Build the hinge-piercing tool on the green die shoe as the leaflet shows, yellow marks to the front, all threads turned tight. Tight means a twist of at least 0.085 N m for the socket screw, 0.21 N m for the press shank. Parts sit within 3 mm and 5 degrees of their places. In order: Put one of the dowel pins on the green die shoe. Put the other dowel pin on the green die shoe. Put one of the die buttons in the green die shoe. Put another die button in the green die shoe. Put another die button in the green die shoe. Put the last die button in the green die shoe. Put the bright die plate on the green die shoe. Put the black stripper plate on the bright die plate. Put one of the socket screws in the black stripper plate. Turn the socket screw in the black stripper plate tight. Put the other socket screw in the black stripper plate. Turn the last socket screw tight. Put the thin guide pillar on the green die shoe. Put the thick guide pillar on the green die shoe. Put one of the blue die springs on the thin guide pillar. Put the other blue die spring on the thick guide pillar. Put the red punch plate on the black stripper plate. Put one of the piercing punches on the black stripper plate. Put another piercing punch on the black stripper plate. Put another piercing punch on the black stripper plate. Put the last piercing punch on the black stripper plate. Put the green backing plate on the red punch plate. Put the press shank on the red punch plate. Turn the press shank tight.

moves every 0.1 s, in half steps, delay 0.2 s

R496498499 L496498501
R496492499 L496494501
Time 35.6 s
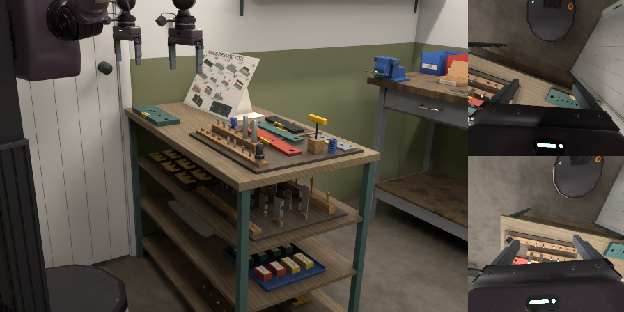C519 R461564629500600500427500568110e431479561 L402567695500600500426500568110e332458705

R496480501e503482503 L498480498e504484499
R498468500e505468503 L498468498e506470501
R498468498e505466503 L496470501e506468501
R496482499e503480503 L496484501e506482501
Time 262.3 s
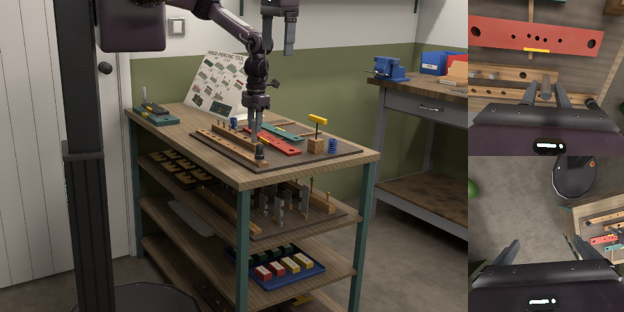C519 R523538540500600500466500594110e465454493 L518618650500600500550501414035e472515697

hold
L498500502
hold
L498498502
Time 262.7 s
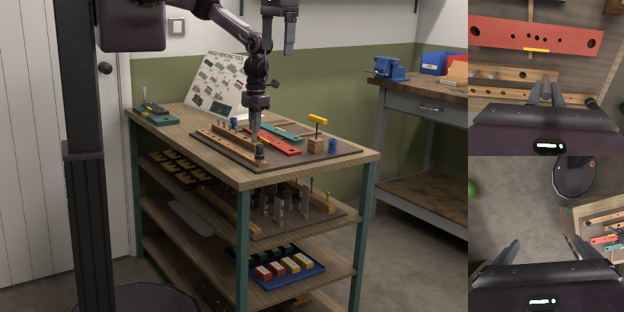C519 R523538540500600500466500594110e465454493 L518618650500600500550500414020e472515697

L498488502
L498474500e501484504
L498466500e503478503
L496464501e503478503
L497460503
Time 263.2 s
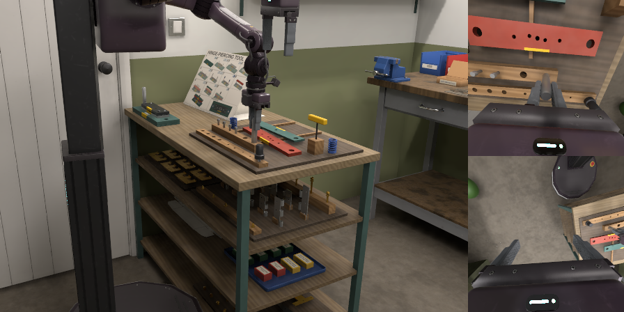C519 R523538540500600500466500594110e465454493 L518615650499600500550500414020e472512698

L493452506
L476446522
L458450542
L437472566
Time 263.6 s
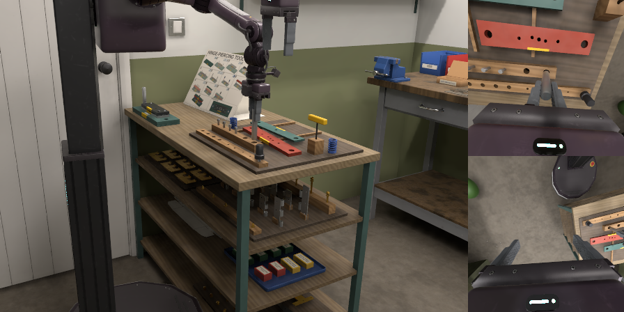C519 R523538540500600500466500594110e465454493 L517605651500600500550500414020e470506702

L419496584
L412508592
L414510590
L414512590e404490557
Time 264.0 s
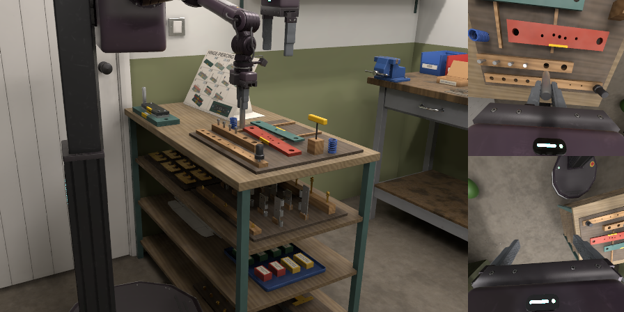C519 R523538540500600500466500594110e465454493 L502601667500600500551500414020e453504719

L414510590e395488551
L414510590e389490542
L411510588
L412510590
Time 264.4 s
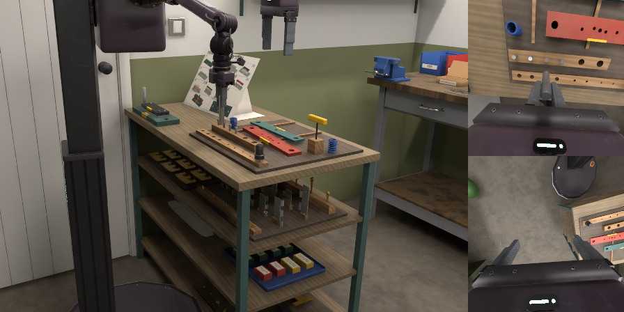C519 R523538540500600500466500594110e465454493 L484604687500600500550500414020e429502730

L412510590
L414510590
L414510590
L413510588
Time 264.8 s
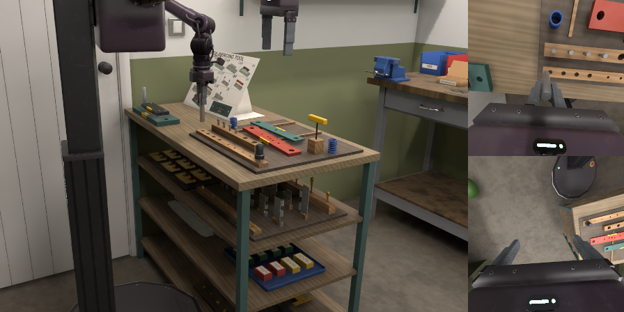C519 R523538540500600500466500594110e465454493 L465607707500600500550500414020e402501732

L415508587
L415508587
L417510587
L425508577e449498475
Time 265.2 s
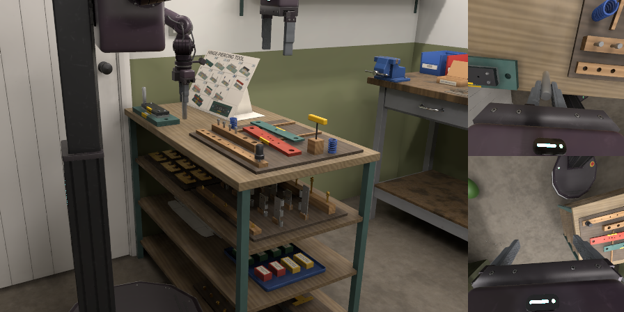C519 R523537540500600500466500594110e466454493 L446609727500600500551500414020e381500727

L437504564e463500480
L455502545e479500488
L473500527
L488498509
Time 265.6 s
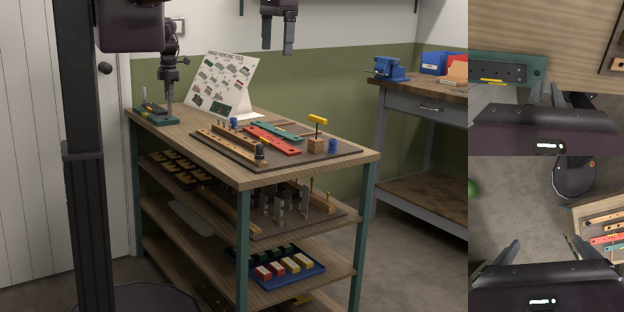C519 R523537540500600500466500594110e466454494 L430612743500600500551500414020e373499723

L496496501
hold
hold
hold
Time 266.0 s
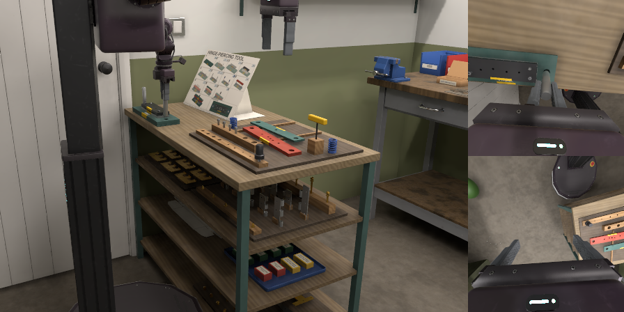C519 R523538540500600500466500594110e466454494 L428612745500600500550500414020e372499723

hold
L499498496
L501496494
L501496496
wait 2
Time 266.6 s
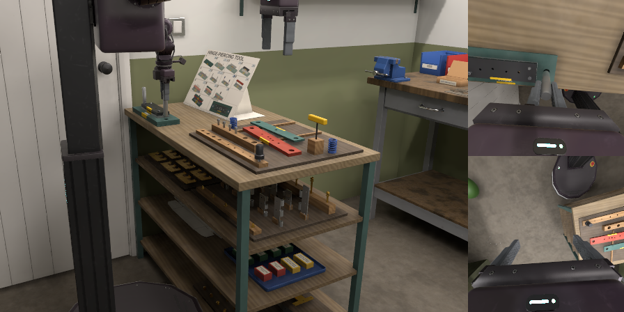C519 R523537540500600500466500594110e466454494 L428612745500600500550500414020e372499723

hold
L497506497
L497514497
L500512498
L500510498
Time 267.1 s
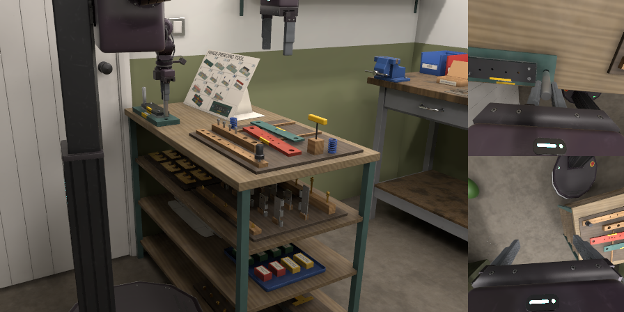C519 R523537540500600500466500594110e466454494 L428613745500600500550500414020e373499723

L500512498
L498514498
L497514497
L499514496
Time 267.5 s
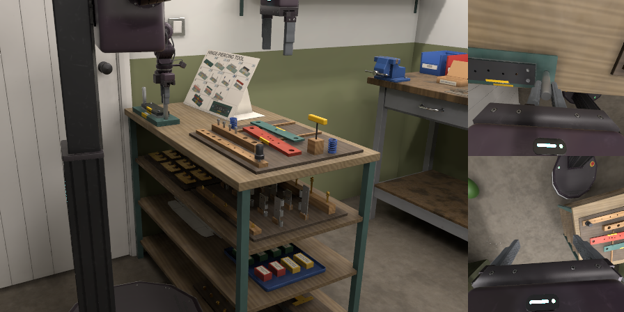C519 R523537540500600500466500594110e466454494 L428617745500600500550500414020e375500724

L500508498500502500500
hold
hold
hold
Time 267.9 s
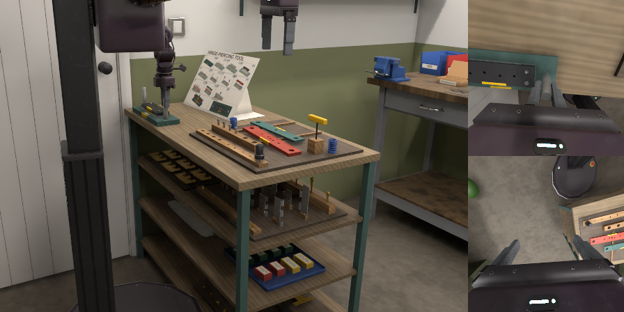C519 R523537540500600500466500594110e466454494 L428619745500600500550500413020e377500725

L498502498500500500514
hold
hold
hold
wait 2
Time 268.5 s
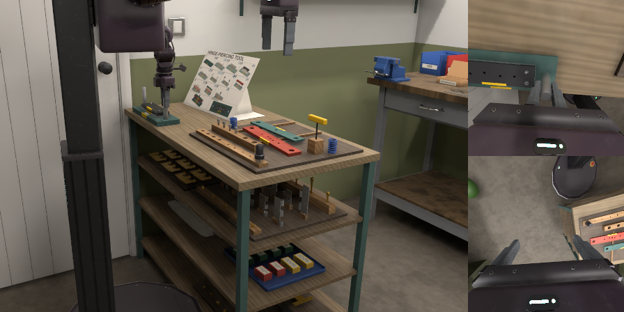C519 R523538540500600500466500594110e466454494 L428620745500600500550500413034e377500725

L500486498
L499466496
L501444496
L503426495e464502477
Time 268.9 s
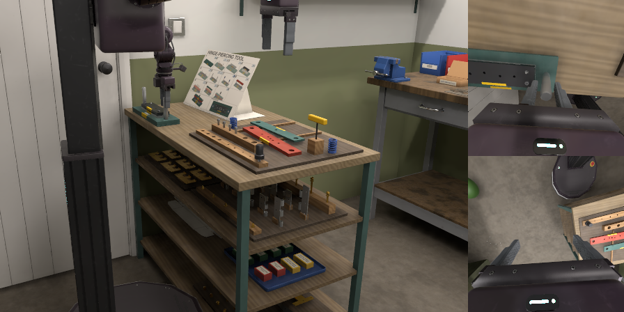C519 R523537540500600500466500594110e466454494 L428618745500600500550500413034e375499724

L520436489500500500511
L548468479
L577496470
L602514460
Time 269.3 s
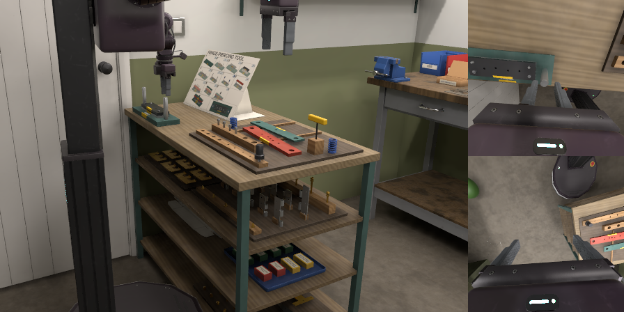C519 R523537540500600500466500594110e466454494 L434605742500600500550500413034e372500723

L611524454
L610524452
L610522452
L610522450
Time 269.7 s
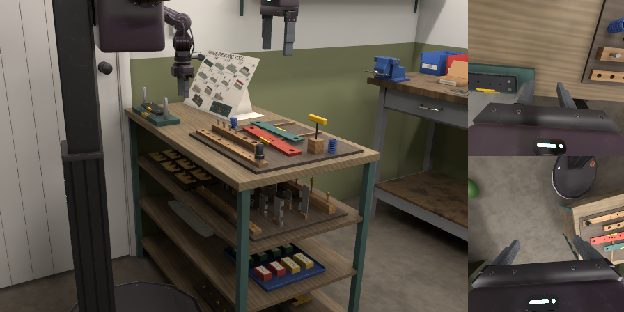C519 R523538540500600500466500594110e466454494 L454609735500600500550500413045e394501731

L610524452e623514500
L612524454e627512489
L605522455
L590516463
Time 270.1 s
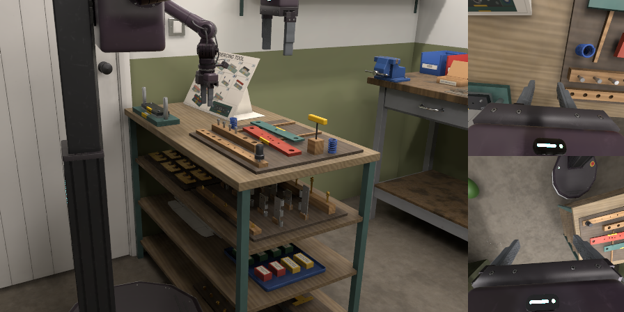C519 R523537540500600500466500594110e465454493 L479614724500600500550500413045e422504732

L567512470
L545508480
L522504489
hold
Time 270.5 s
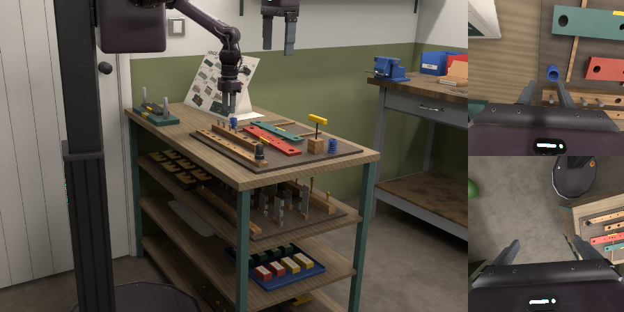C519 R523538540500600500466500594110e465454493 L498618717499600500550500413045e438507727

hold
L498500500
hold
L500506498
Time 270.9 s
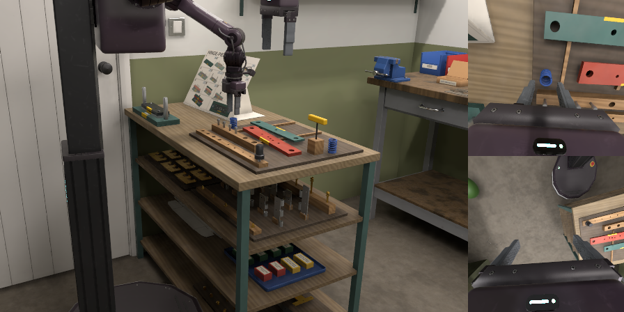C519 R523538540500600500466500594110e465454493 L500619716500600500550500413045e439508726

L500516500
L498526500
L496534501
L498532500
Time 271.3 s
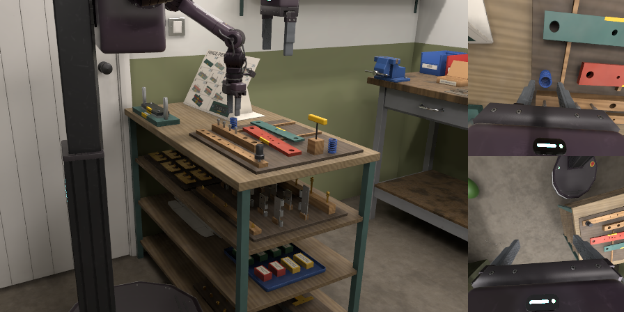C519 R523538540500600500466500594110e465454493 L500621716500600500550500413045e440509726

L498526500
L498514500500498498460
L496506499500500500460
L498500498500500500460
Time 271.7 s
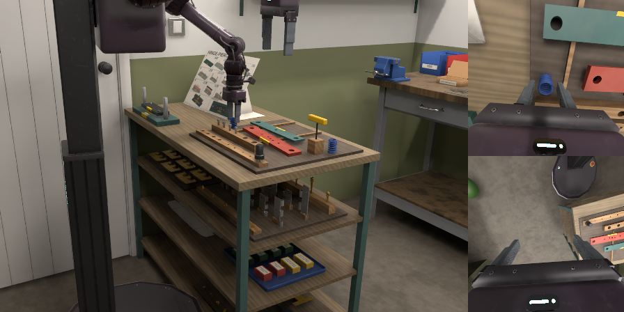C519 R523538540500600500466500594110e465454493 L500628716500600500550500413045e442512724

hold
hold
L498498500500500500462
hold
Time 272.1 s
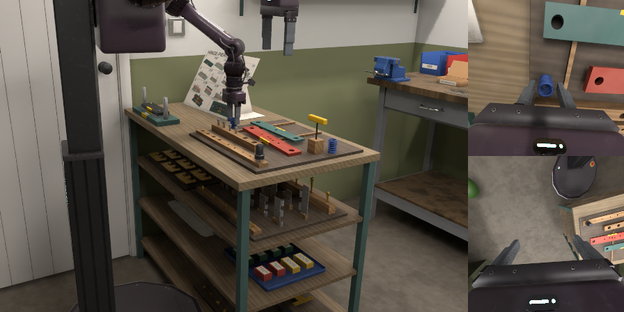C519 R523538540500600500466500594110e465454493 L500628716500600500550500414032e442513724

hold
L498488500
L498472500
L486458509500490500500
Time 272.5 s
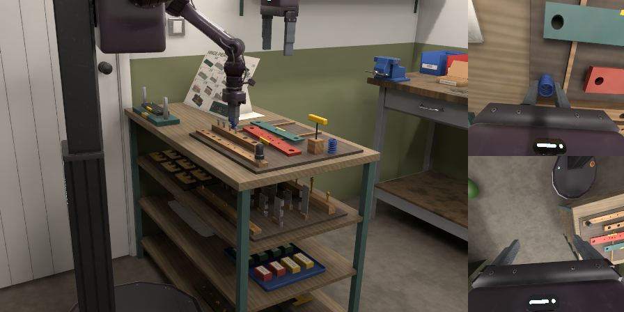C519 R523538540500600500466500594110e465454493 L500627716500600500550500414030e442512724

L467452524500472500500
L442456544500452500500
L420468563500434500500
L410476572500424500500
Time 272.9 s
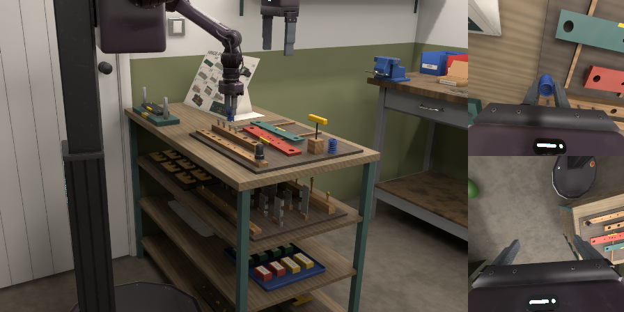C519 R523538540500600500466500594110e465454493 L493618722500600500567500426030e431508729

L404478573500420500500e411482514
L406478575500420500500
L408478574500420500500
L408478572500420500500
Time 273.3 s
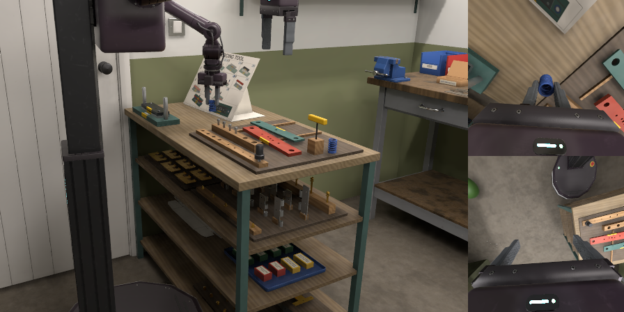C519 R523537540500600500466500594110e465454493 L473613738500600500597500477030e410504733

L408478572500420500500
L406478573500420500500
L406476573500420500500
L406478573500422500500
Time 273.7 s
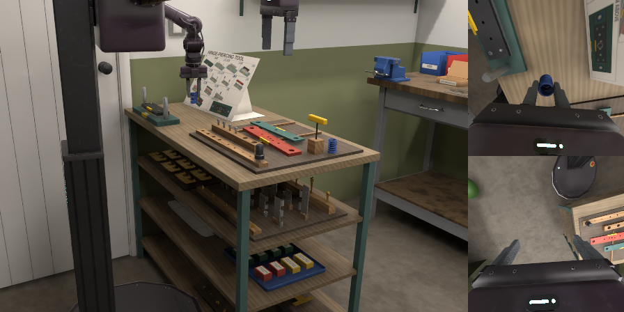C519 R523538540500600500466500594110e466454493 L453609755501600500592500538030e393501731

L408478572500422502500
L408476572500420502500
L408476572500420500500
L408476572500420500500
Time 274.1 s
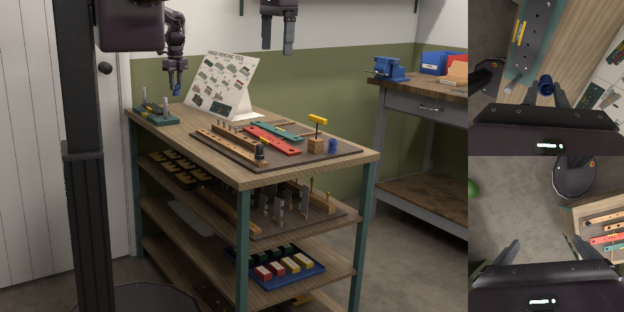C519 R523537540500600500466500594110e466454493 L430604773500600500547500588030e384499728

L408476572500420500500
L407478571502422500500
L411478568502424502500
L422482561500430502500
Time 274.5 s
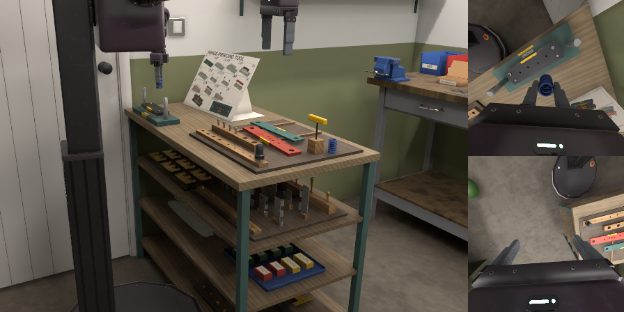C519 R523537540500600500466500594110e466454493 L412600788501600500495500600030e382498727

L439488547500442500500
L458496532502460500500
L473506518502480502500
L485510507500494502500
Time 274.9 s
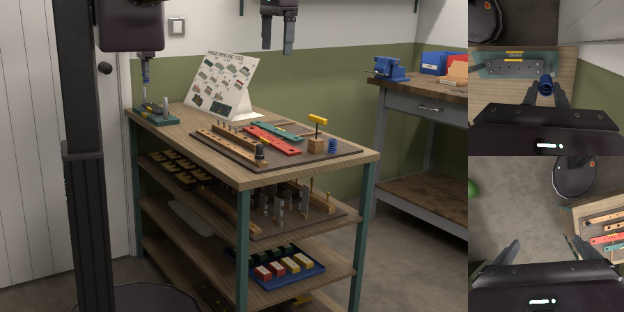C519 R523537540500600500466500594110e466454494 L398597799501600500452500588030e388501730

hold
hold
hold
hold
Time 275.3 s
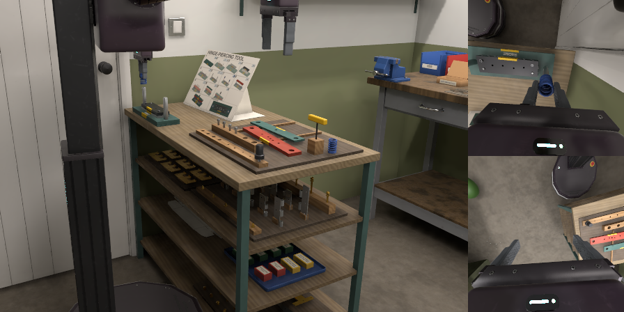C519 R523537540500600500466500594110e466454493 L396599801500600500450500587030e391502730

L500508498
L500518498
L499522496
L497522497
L499534496
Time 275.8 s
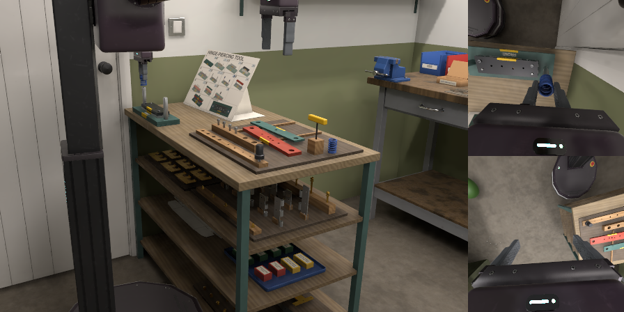C519 R523537540500600500466500594110e466454493 L396602801500600500450500587030e392503731

L500548498
L500562498
L498566498
L498558498
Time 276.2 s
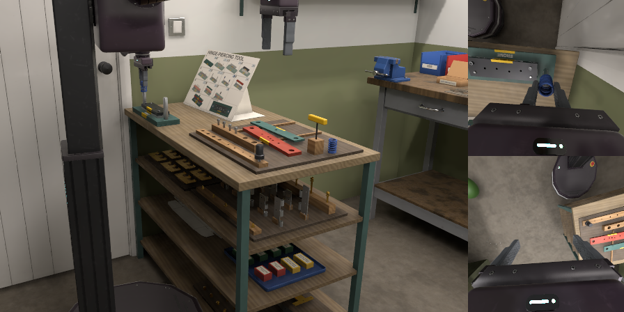C519 R523537540500600500466500594110e466454493 L396611801500600500450500587030e397509731

L498546498
L499532496
L499520496
L500508498
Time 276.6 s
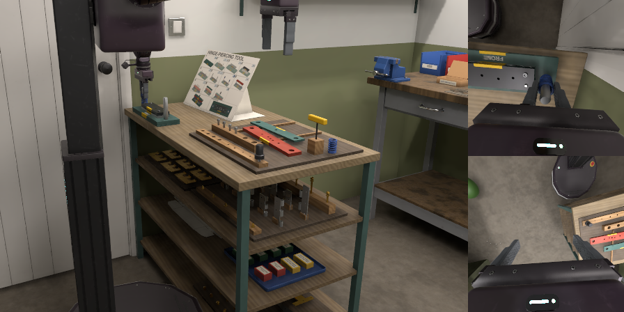C519 R523537540500600500466500594110e466454493 L396624801500600500450500587030e402518730

hold
hold
hold
L499500496500500500515
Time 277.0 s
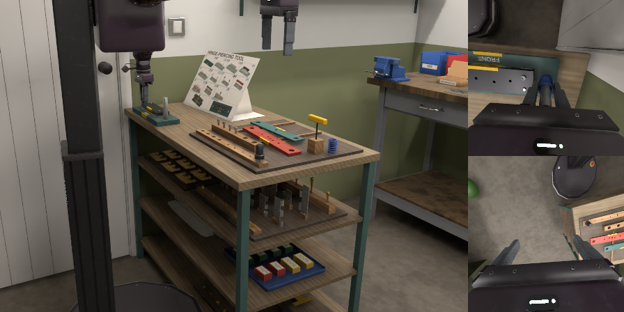C519 R523538540500600500466500594110e466454493 L396626801500600500450500587030e403520729

hold
hold
hold
hold
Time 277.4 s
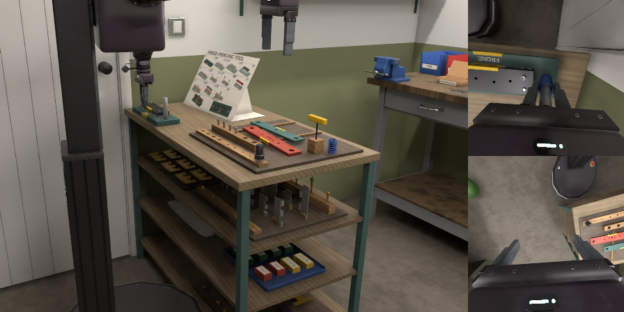C519 R523538540500600500466500594110e466454494 L396626801500600500450500587034e402520729

hold
L500488498
L500470498
L498444498
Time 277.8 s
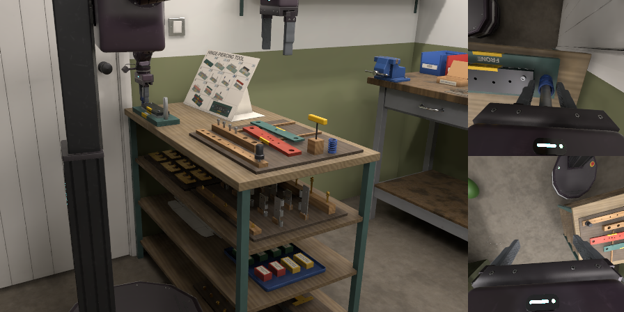C519 R523537540500600500466500594110e466454494 L396626801500600500450500587045e402519729

L498418498
L492404492
L479404482
L466418475
